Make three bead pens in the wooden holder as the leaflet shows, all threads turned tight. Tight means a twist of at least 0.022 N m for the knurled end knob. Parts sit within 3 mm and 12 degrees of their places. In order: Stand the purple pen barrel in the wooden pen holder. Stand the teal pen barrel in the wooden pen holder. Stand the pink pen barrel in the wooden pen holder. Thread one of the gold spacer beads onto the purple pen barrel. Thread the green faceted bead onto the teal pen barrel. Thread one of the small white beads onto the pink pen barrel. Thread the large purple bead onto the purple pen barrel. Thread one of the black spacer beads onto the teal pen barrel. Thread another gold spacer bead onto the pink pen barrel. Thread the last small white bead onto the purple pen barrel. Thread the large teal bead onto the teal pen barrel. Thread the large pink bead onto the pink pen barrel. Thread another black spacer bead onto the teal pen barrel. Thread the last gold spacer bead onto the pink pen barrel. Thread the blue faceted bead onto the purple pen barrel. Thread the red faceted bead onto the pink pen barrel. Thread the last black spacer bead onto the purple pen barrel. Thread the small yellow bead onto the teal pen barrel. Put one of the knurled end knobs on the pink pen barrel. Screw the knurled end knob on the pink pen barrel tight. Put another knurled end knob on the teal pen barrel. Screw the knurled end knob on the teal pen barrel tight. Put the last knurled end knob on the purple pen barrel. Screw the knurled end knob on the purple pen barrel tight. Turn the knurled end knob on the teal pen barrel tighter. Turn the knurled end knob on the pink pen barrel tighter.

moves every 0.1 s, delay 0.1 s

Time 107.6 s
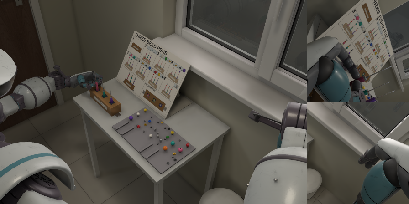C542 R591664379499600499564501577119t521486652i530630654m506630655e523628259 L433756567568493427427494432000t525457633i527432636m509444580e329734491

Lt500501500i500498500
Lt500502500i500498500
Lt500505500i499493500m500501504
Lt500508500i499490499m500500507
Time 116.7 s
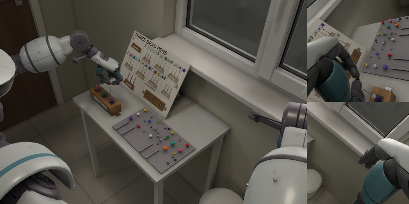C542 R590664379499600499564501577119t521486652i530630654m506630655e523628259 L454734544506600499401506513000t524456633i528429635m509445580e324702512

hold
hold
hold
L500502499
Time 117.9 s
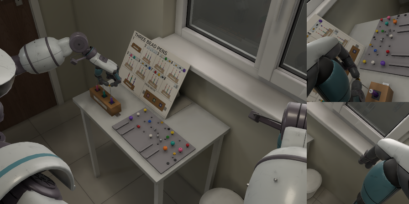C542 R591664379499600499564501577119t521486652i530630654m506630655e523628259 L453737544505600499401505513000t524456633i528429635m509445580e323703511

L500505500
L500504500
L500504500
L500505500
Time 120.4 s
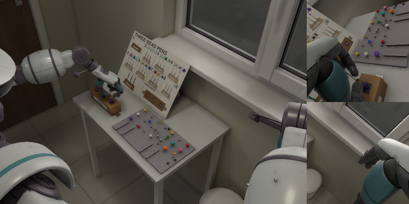C542 R591664379499600499564501577119t521486652i530630654m506630655e523628259 L453754544506600499401506513005t524460633i526423636m509446591e322709507

L500489500
L500477500t500501500i500498500
L500464500t500504500i500496500
L502461498e502484509
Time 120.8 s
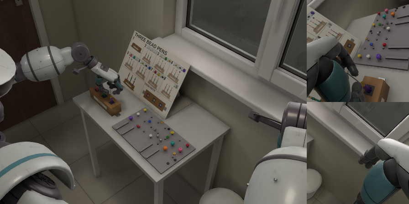C542 R591664379499600499564501577119t521486652i530630654m506630655e523628259 L453750544506600499401506513005t524460633i526423636m509446592e322708508

L513466491500503500500
L525480483500507500500t500501500
L536498475499509501500
L542509473499510501500
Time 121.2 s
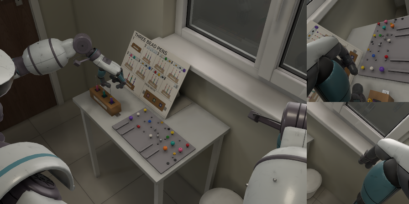C542 R590664379499600499564501577119t521486652i530630654m506630655e523628259 L460737539506600499402506519011t524464633i526420636m509446592e327704511

L543517471500511500500
L542519471500512499500
L540520471500511500500
L541520471500511500500e541510497
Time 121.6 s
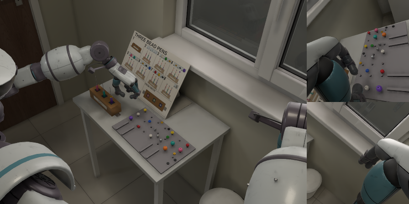C542 R591664379499600499564502577119t521486652i530630654m506630655e523628259 L477743527505600497406506534011t524464633i526419636m509446592e343710512

L542519472501511500500
L542520472500511500500
L541521471500511500500
L541520472500511499500
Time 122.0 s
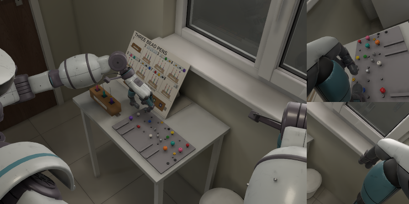C542 R591664379499600499564502577119t521486652i530630654m506630655e523628259 L494752516504600496412505548011t524464633i526419636m509446592e361714510

L541520472501511499500
L541520472500511500500
L541520472500511500500e546502488
L539519473500510500500
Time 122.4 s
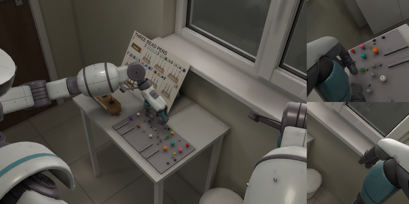C542 R591664379499600499564502577119t521486652i530630654m506630655e523628259 L510760504503600495421505561011t524464633i526419636m509446592e380718505

L532515478501508499500
L523511484501506499500
L512505492
L504502497500501500500
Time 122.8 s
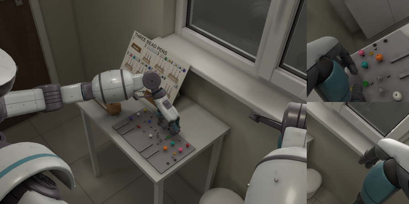C542 R591664379499600499564502577119t521486652i530630654m506630655e523628259 L522766496503600495428505569011t524464633i526419636m509446592e395718500

hold
L499500500
hold
L499506499
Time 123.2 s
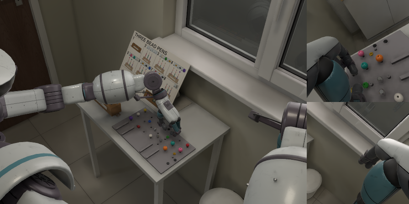C542 R591664379499600499564501577119t521486652i530630654m506630655e523628259 L522766496503600495429505570011t524464633i526419636m509446592e396718499

L498513498500501499500
L498517497
L499516498
L500515499
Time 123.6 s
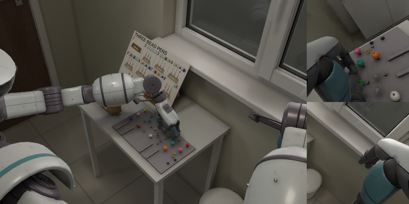C542 R591664379499600499564501577119t521486652i530630654m506630655e523628259 L522771495504600495429506570011t524464633i526419636m509446592e396720498

L500514500
L500508500
hold
hold
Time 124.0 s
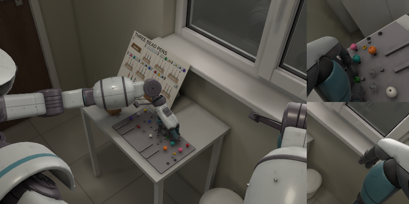C542 R591664379499600499564501577119t521486652i530630654m506630655e523628259 L522776495504600495429506570011t524464633i526420636m509446592e396722496

Li499500499
hold
Lt500498500i500502500
Lt500495500i500504500
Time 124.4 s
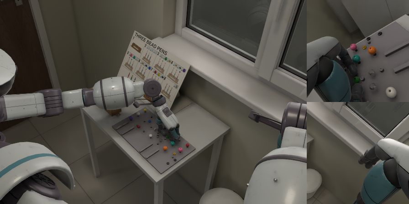C542 R591664379499600499564501577119t521486652i530630654m506630655e523628259 L522776495504600495429506570011t524464633i526420635m509446592e396722496

hold
Li501505500
Lt500498500i501504500
Li501504500
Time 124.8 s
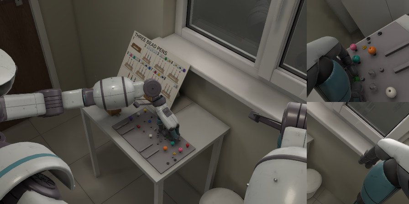C542 R591664379499600499564501577119t521486652i530630654m506630655e523628259 L522776495504600495429506570004t524459633i527425635m509446592e396722496

Lt500498500i499500500
L500501500t500501500i500501500
Lt500499499i500503499m500500497
Lm500501496
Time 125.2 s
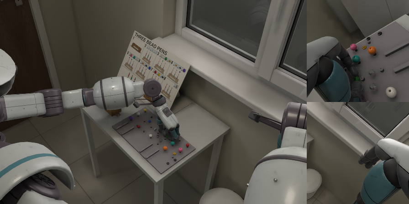C542 R591664379499600499564501577119t521486652i530630654m506630655e523628259 L522776495504600495429506570003t524459633i527426635m509446592e396722496

L500501500t501496499i501504499
L500502500m500500496
Lm500500496
L500501500t500497499m500500496
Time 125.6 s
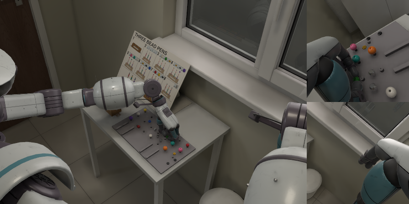C542 R591664379499600499564501577119t521486652i530630654m506630655e523628259 L522776495504600495429506570001t524458633i527427635m509446587e396722496

Lm500500496
Li500504499m500500496
hold
Lm500499497
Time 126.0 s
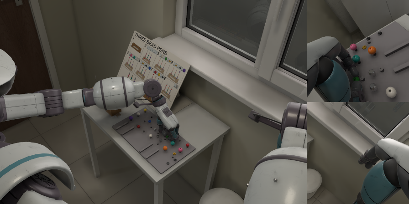C542 R591664379499600499564501577119t521486652i530630654m506630655e523628259 L522776495504600495429506570001t524458633i527427635m509446583e396722496

hold
L500500500
L500496500
L500492500
L500487501
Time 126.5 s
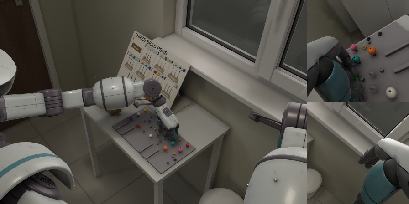C542 R591664379499600499564501577119t521486652i530630654m506630655e523628259 L522775495504600495429506570001t524458633i527428635m509445580e396722496

L498483502t501496499m500499500
L489477509500498500500
L477473517500495500500
L466472527499493499500
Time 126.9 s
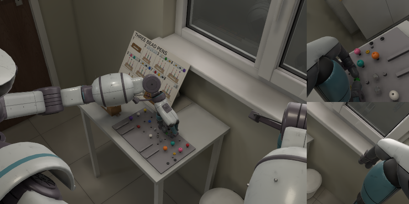C542 R591664379499600499564501577119t521486652i530630654m506630655e523628259 L520769496504600496429506570001t524458633i527428636m509445580e394720499

L460474531499493499500
L458477533499492500500e456491517
L459477533499492500500
L459477533499492500500
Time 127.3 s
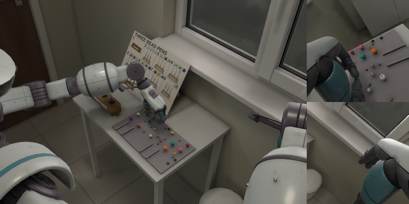C542 R590664379499600499564501577119t521486652i530630654m506630655e523628259 L505758508506600496422507562001t524458633i527428636m509444580e377718505

L459477532499492500500
L458477532499492500500
L458477533499492500500
L458476534499492500500e461485508
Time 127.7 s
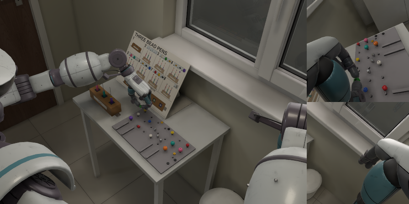C542 R591664379499600499564501577119t521486652i530630654m506630655e523628259 L489748521507600496415508552001t524458633i527428636m509444580e360714510

L459477533499493500500e462484507
L458479534499492500500e462485505
L458482533499492500500e463487502
L456485534500492499500e462488500
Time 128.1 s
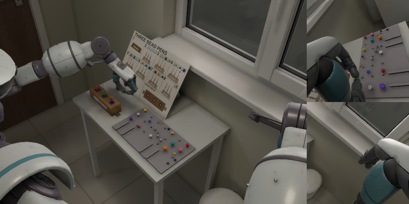C542 R591664379499600499564501577119t521486652i530630654m506630655e523628259 L472738535508600496410509543001t524458633i527428636m509444580e344708513

L456489535500492499500e463488499
L455496536499492500500e465489497
L457499534499492500500
L464502528500494500500
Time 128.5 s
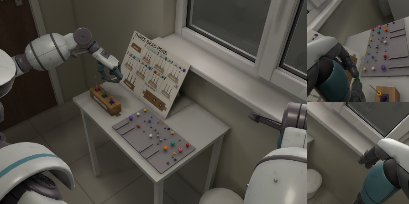C542 R591664379499600499564501577119t521486652i530630654m506630655e523628259 L454733549510599496406510532001t524458633i527428636m509444580e329703512

L474501520500495500500
L486501511
hold
hold
